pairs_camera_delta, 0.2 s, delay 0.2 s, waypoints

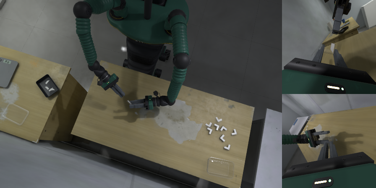R -125 4 1298, 62 68 40, -79 53 31, 9. L -65 71 1325, -99 11 7, 0 -50 86, 37. Base. Camera 2178, 1 -26 -97

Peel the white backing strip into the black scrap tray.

R: position x=+0 y=+0 z=+0 rotation rx=+0.1 ry=+0.0 rz=+0.1 grip=+1 | L: position x=+0 y=+0 z=+0 grip=-10 | base forward=+0 left=-185 turn_left=+0.0
